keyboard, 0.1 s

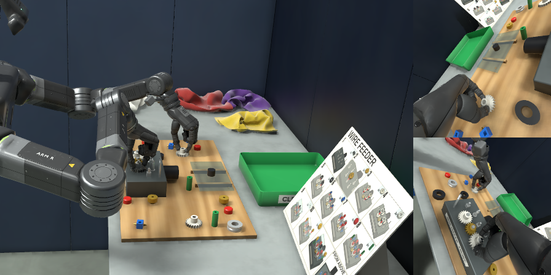R -138 676 1442, 0 100 0, 73 0 69, 15, tips 15 25 124, 15 65 126, 7 44 67, -10 41 58, -21 40 53. L -20 726 1686, 0 100 0, -92 0 39, 7, tips 15 -31 124, 15 -61 126, 6 -44 74, -10 -40 66, -21 -39 60. Base. Camera 762, 3 38 93, 100 -8 0

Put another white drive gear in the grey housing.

R> z5 thumb 0 3 0 little -1 1 1 L> x3 index 0 1 -1
